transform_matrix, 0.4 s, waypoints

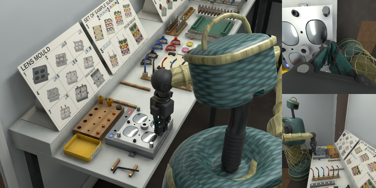R 615 -146 76, 0 0 -100, -95 -30 0, 3. Base. Camera -404 477 1115, 72 -37 -59, -47 -88 -1
matrix: 0.301 -0.954 0.000 0.615 -0.954 -0.301 0.000 -0.146 0.000 0.000 -1.000 0.076; gripper: 0.003
base: 0.000 0.000 0.000

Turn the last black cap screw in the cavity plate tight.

matrix: 0.304 -0.953 -0.001 0.616 -0.953 -0.304 0.000 -0.146 -0.001 0.000 -1.000 0.075; gripper: 0.020
base: 0.000 0.000 0.001
